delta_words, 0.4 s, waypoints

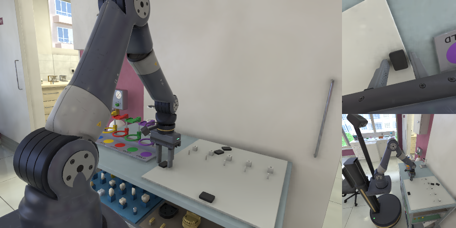R -10 361 704, 0 100 0, -79 0 62, 44. Base. Camera 383, 1 24 97, 100 -4 0

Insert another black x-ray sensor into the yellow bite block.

R up 1 near 1 tipaway 0 close 42
